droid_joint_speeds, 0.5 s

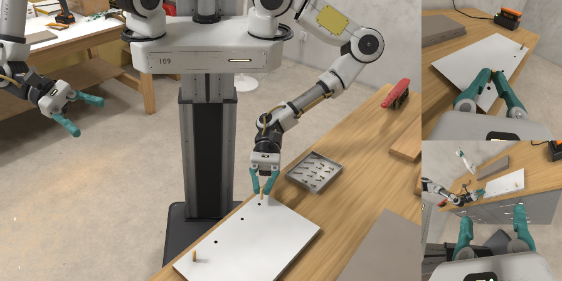R joints 47 42 6 113 -122 -76 -135, 397 -256 253, 31 87 -38, 85 -44 -31, 72. L joints 74 110 35 121 128 55 -70, 427 127 63, 93 -21 -29, -24 -97 -7, 5. Torso joints 867. Camera 1029 -1 652, -80 1 -59, 1 100 -1

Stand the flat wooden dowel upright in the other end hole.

[0.00, 0.00, 0.00, 0.00, 0.00, 0.00, 0.00, 0.00, 0.23, 0.21, -0.04, -0.06, -0.16, -0.10, -0.02, 1.00, -0.001]
